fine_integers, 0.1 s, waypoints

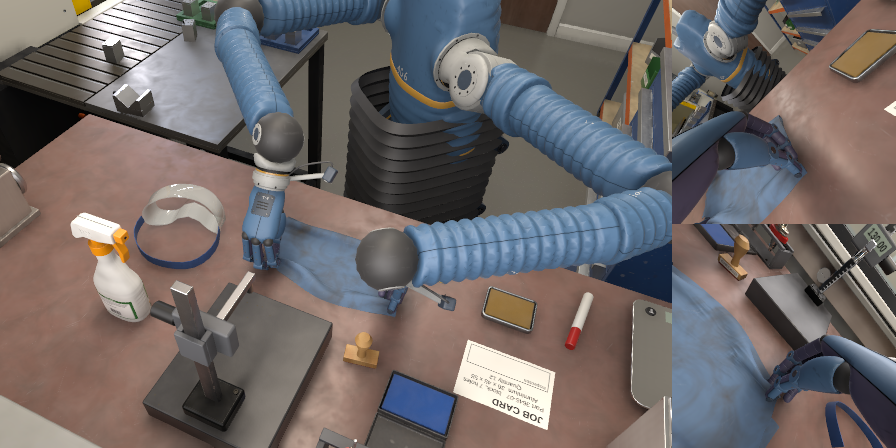R 634 482 15, -3 -3 -100, 63 78 -5, 0, tips 15 32 144, 23 45 142, 6 45 142, -11 42 138. L 462 654 16, 3 3 -100, 65 76 5, 6, tips 14 -33 144, 22 -52 140, 6 -55 140, -11 -55 137. Camera 782 1090 769, -28 -63 -73, -93 37 4
63385,48244,1536,-10364,-29479,662,0,1492,3198,14382,2312,4483,14198,630,4532,14250,-1067,4209,13785,46241,65415,1600,10897,29268,672,600,1434,-3287,14399,2169,-5241,13957,556,-5534,14030,-1053,-5502,13717

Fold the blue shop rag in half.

63397,48268,1229,-10363,-29475,655,0,1596,4965,14194,2038,3763,13840,582,3906,13939,-1067,4201,13787,45847,64984,1278,10796,29374,528,0,1543,-4788,14271,2177,-4534,13917,557,-4788,13998,-1053,-4765,13719
